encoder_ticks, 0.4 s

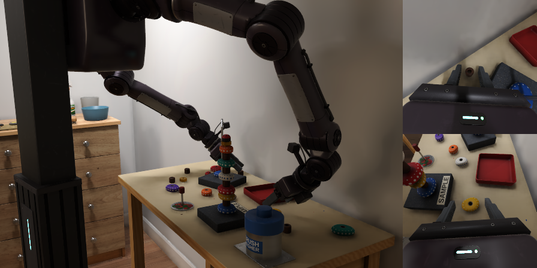R joints 46 66 -102 68 -19 46 -158, 387 -355 813, 13 72 -68, 98 -18 0, 71. L joints 39 10 -60 38 -27 3 -153, 614 -10 796, 42 -61 -67, -82 -57 0, 40. Torso joints 861. Base. Camera -467 -968 1214, 67 72 -20, 73 -68 -2
2574,2798,889,2821,1834,2575,254,71,2497,2160,1360,2482,1744,2084,306,40,861,0,0,2048

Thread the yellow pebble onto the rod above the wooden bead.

2574,2798,889,2822,1835,2574,255,71,2530,2102,1296,2353,1777,2163,327,40,862,0,0,2048
